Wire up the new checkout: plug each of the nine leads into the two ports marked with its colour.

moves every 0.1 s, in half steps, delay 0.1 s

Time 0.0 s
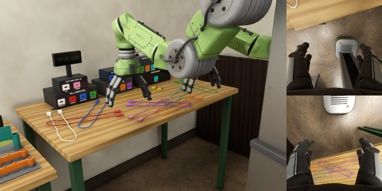C518 R559575498500600500410500457126t518426647i518574647m482574647r482426647e614530447 L485575464500600500591500542126t518574647i518426647m482426647r482574647e528528402

R502498498 L502498498
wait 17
R502502500 L502502500500504500500t500499500i500501500m500501500r500499500
R507514503t500506500i500494500m500494500r500506500 L509512504500528500500t500494500i500506500m500506500r500494500
R513528504t500512500i500489500m500489500r500511500 L516520507500556500500t500488500i500512500m500512500r500488500
R520540506t500511500i500489500m500489500r500511500 L518520507500572500500t500489500i500512500m500512500r500488500
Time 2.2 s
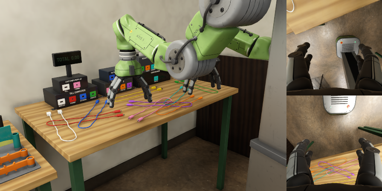C518 R559577498500600500410500457125t518430647i518570647m482570647r482430647e614531447 L486577465500600500596500529124t518570647i518430647m482430647r482570647e528529403

R522544508t500509499i500489499m500489499r500510499 L514516507502576500500t500491500i500511500m500511500r500489500
R522536508t500506500i500489500m500489500r500511500 L511514506502578500500t500494500i500511500m500511500r500489500
R517524505t500505500i500489500m500489500r500511500 L509512504500580500500t500495500i500511500m500511500r500489500
R511512502t500506500i500488500m500488500r500512500e503502495 L509510502500580500500t500495500i500511500m500511500r500489500e500522502
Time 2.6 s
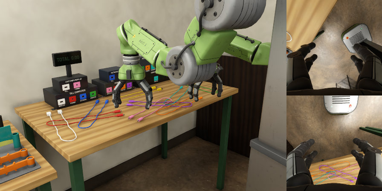C518 R564585500500600500410500457098t518442647i518556647m482556647r482444647e616534446 L488580467500600500596500473097t518558647i518445647m482445647r482555647e528532402

Rt500507500i500489498m500489498r500511498e504504497 L509508502500580500500t500493499i500511497m500511497r500489497e498514502
Rt500508499i500489493m500489493r500511493 L508510500500578500500t500492500i500511493m500511493r500489493
Rt500508500i500488487m500488487r500512488 L509508502500578500500t500491500i500512488m500512488r500488488
Rt500508498i500488486m500488486r500513486 L509510502500580500500t500491498i500512487m500512487r500488487
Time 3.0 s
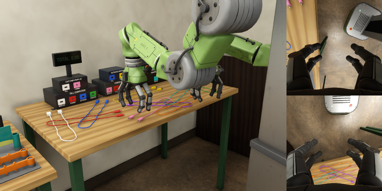C518 R564586501500600500410500457074t518451646i518541643m482541643r482459643e616535445 L490583467500600500565500424074t518550647i518460642m482460642r482540642e528535402

Rt500509494i500489490m500489490r500511490 L509510502500580500500t500491494i500511490m500511490r500489490
Rt500509491i500489496m500489496r500511495 L509510502500580500500t500491491i500511495m500511495r500489495
Rt500510488i500490499m500490499r500510499 L509508502500578500500t500490487i500510498m500510498r500490498
Rt500511490i500495500m500495500r500505500 L509510502500578500500t500489490i500505500m500505500r500495500
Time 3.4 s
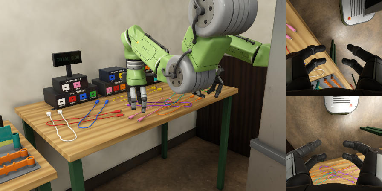C518 R564586501500600500410500457048t518462639i518527631m482527631r482473631e616535445 L492585468500600500511500401048t518537639i518473631m482473631r482527631e528538402

Rt500509494i500495500m500495500r500505500 L509510504500580500500t500491493i500504500m500504500r500496500
Rt500508497 L509510502500580500500t500493497
Rt500507499 L509508504500578500500t500493499
Rt500506500 L511512504500578498500t500495499i500504498m500504498r500496498
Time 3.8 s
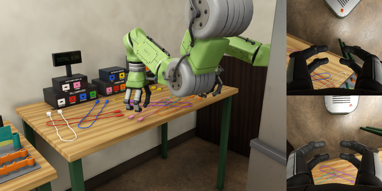C518 R564586501500600500410500457031t518474631i518521631m482521631r482479631e616535445 L493587469500600500455500411031t518526631i518478631m482478631r482522631e528540403

Rt500505500 L513514506500578498500t500489496i500514493m500514493r500486493
Rt500504498i500492497m500492497r500508497 L518514509500572500500t500499500i500501500m500501500r500499500
Rt500501500i500500499m500500499r500501500 L522514510502562500500t500501501i500496502m500496502r500504502
Ri500501500m500501500r500499500 L518508507502538500500
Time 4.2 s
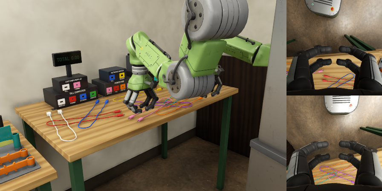C518 R564586501500600500410500457021t518480630i518517630m482517630r482483630e616535445 L496590472500600499415500448018t518519629i518485628m482485628r482515628e528542403

Rt500500501 Lt500501501
hold
L500500498500500500500
hold
hold
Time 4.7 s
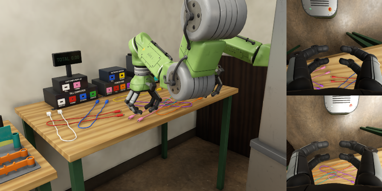C518 R564586501500600500410500457023t518480631i518520630m482520630r482480630e616535445 L498591472500600500409500458026t518521631i518479630m482479630r482521630e528542403

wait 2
L504498497
hold
R502498498 L502498498
hold
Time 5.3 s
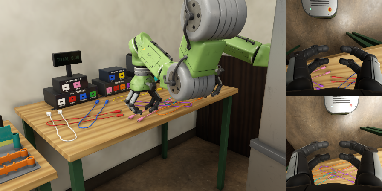C518 R564586501500600500410500457023t518480631i518520630m482520630r482480630e616535445 L498591472500600500409500458026t518521631i518479630m482479630r482521630e528542403

hold
R502500498
B504500501
B510499504
B517498507
B525497509
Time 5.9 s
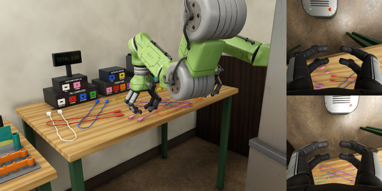C518 R564586501500600500410500457023t518480631i518520630m482520630r482480630e616535447 L497591473500600500410500457026t518521631i518479630m482479630r482521630e527542404

B532497511
B538496514
B543495517
B548495518
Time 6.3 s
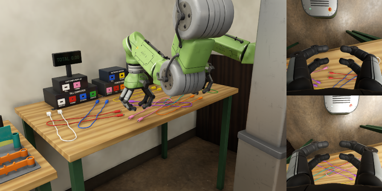C518 R556586513500600500411500454023t518480631i518520630m482520630r482480630e610535460 L490591482500600500411500454026t518521631i518479630m482479630r482521630e523542414

B552495519
B555495521
B558495522
B560495522
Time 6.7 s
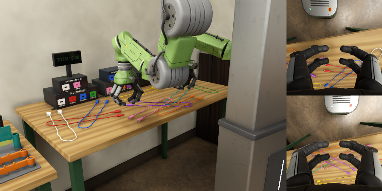C518 R542586532500600500414500449023t518480631i518520630m482520630r482480630e599535482 L479591498500600500414500449026t518521631i518479630m482479630r482521630e515542432

B561494523
B561494523
B560494522
B558495521
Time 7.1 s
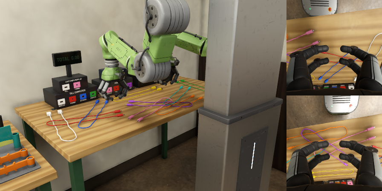C518 R524586554500600500418500443023t518480631i518520630m482520630r482480630e584535508 L463591515500600500417500444026t518521631i518479630m482479630r482521630e504542452

B555495521
B551495520
B547495518
B542496516
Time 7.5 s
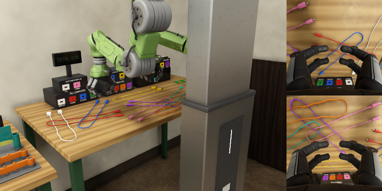C518 R506586573500600500421500438023t518480631i518520630m482520630r482480630e570535530 L448591530500600500421500439026t518521631i518479630m482479630r482521630e493542469

B536496513
B530497511
B523497509
B516498506
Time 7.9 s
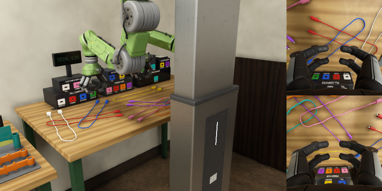C518 R494586585500600500424500435023t518480631i518520630m482520630r482480630e559535544 L437591540500600500424500435026t518521631i518479630m482479630r482521630e485542480

B509499503
hold
hold
hold
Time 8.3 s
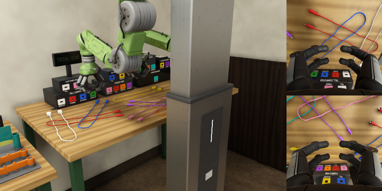C518 R490586588500600500425500434023t518480631i518520630m482520630r482480630e556535548 L434591542500600500425500434026t518521631i518479630m482479630r482521630e483542483

hold
hold
hold
hold
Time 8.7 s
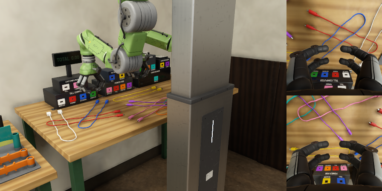C518 R491586588500600500425500434023t518480631i518520630m482520630r482480630e556535549 L434591542500600500425500434026t518521631i518479630m482479630r482521630e483542484

hold
hold
L504508522
L508520549
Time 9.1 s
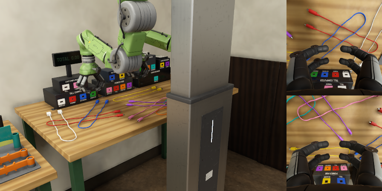C518 R490586588500600500425500434023t518480631i518520630m482520630r482480630e556535549 L434591542500600500425500434026t518521631i518479630m482479630r482521630e483542484

L513534575
L518546588
L521552594
L521554594
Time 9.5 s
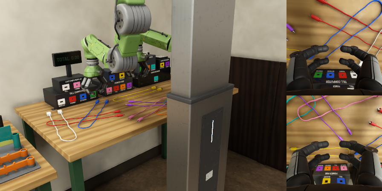C518 R490586588500600500425500434023t518480631i518520630m482520630r482480630e556535549 L436598556500600499425500434026t518521631i518479630m482479630r482521630e477543492

L512548591502498502500
L503538585
L496524570
L492514551
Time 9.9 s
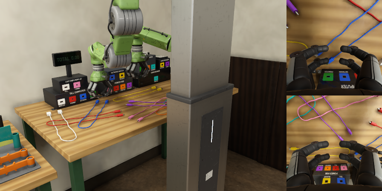C518 R490586588500600500425500434023t518480631i518520630m482520630r482480630e556535548 L438609576500600499425499434026t518521631i518479630m482479630r482521630e472541507

L493506526
hold
hold
hold
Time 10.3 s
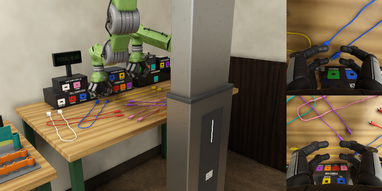C518 R490586588500600500425500434023t518480631i518520630m482520630r482480630e556535548 L437611583500600499425500434026t518521631i518479630m482479630r482521630e469539514

hold
L485508509t500495500i500503500m500503500r500497500
L469518520t500493500i500505500m500505500r500495500
R500500500 L460530526
